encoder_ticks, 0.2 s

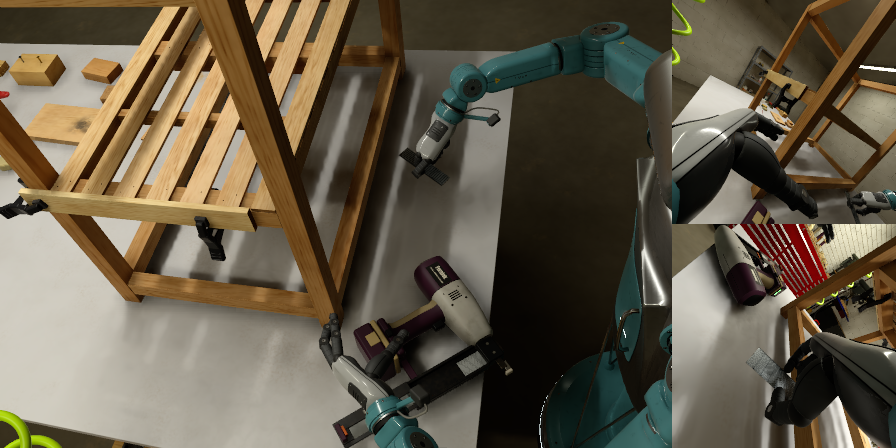R joints 52 66 -48 96 -89 48 129, 555 -334 109, 26 -6 -96, 47 88 7, 16, tips 17 25 107, 17 67 108, 6 45 62. L joints 33 25 3 104 87 -61 33, 565 172 289, 0 -98 -20, -99 2 -10, 96, tips 15 12 123, 21 -106 124, 4 -106 125. Torso joints 215. Camera 357 616 1210, 27 -55 -79, -96 -23 -16
2644,2796,1507,3141,1034,2591,3517,16,17,25,107,17,67,108,6,45,62,2423,2337,2082,3226,3036,1349,2420,96,15,12,123,21,-106,124,4,-106,125,215

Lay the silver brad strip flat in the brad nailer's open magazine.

2650,2782,1498,3226,996,2594,3536,1,17,31,105,18,60,105,6,45,62,2423,2338,2082,3227,3036,1349,2420,96,15,12,123,21,-106,124,4,-106,125,215
